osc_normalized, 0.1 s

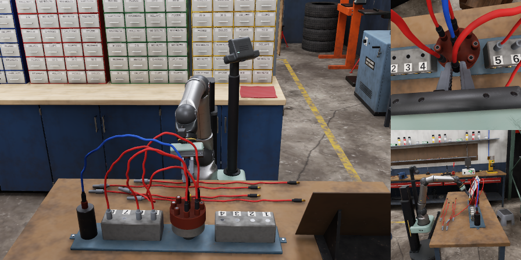R 616 -38 202, 58 4 -81, -1 -100 -5, 13. Base. Camera 1818 38 917, -91 -4 -41, -3 100 -2

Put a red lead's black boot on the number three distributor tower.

[0.090, -0.071, 0.012, -0.022, -0.081, 0.082, 0.99, 0.000, 0.000, 0.000]
